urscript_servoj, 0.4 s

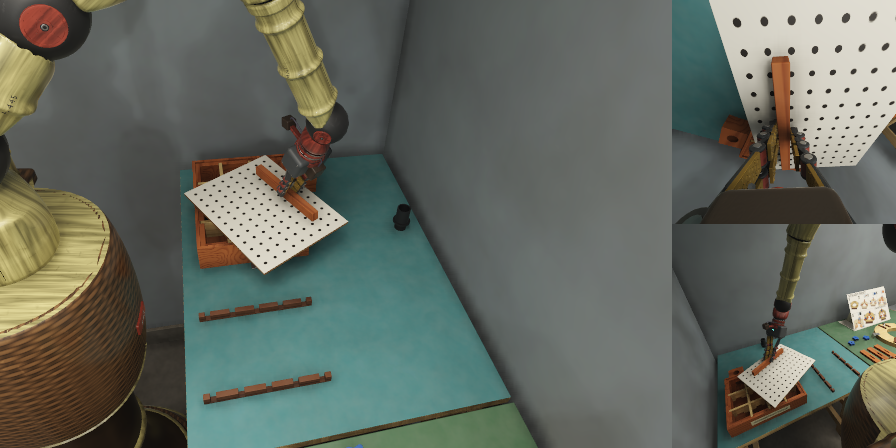R joints -22 42 10 102 46 40 37, 497 328 1005, -24 39 -89, -82 -57 -3, 17. Torso joints 409. Base. Camera 432 -581 1743, 15 72 -68, 99 -14 8
servoj([-0.3875, 0.7380, 0.1761, 1.7812, 0.7987, 0.6904, 0.6492])
rq_move(221)
set_torso([0.409])
set_base([0.000, 0.000, 0.0000])

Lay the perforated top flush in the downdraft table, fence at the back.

servoj([-0.4900, 0.6604, 0.2563, 1.8676, 1.1898, 0.4969, 0.7106])
rq_move(255)
set_base([0.000, 0.000, 0.0003])
